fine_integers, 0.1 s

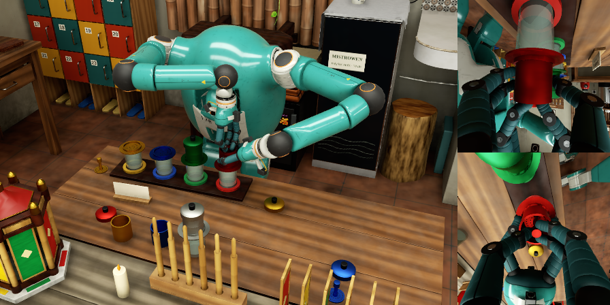R 372 110 922, 1 0 -100, -96 27 -1, 2, tips 0 -9 144, 12 11 146, -12 10 146. L 370 113 886, -35 -77 -54, 90 -43 1, 48, tips 0 33 145, 12 -33 146, -12 -32 147. Base. Camera 1580 525 1723, -80 -27 -54, -31 95 -2
37212,10957,92217,-18855,24968,-119,229,0,-927,14437,1151,1055,14574,-1151,968,14569,36984,11283,88579,20065,12614,-10930,4833,0,3307,14506,1152,-3287,14614,-1151,-3184,14655,0,0,0

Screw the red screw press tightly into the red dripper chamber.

37183,10867,92210,-12375,28747,-55,0,0,1675,12833,1152,-933,13568,-1151,-1022,13564,37083,11205,88473,20053,12608,-10883,3377,0,299,13450,1151,-807,13939,-1151,-725,13970,-3,2,0
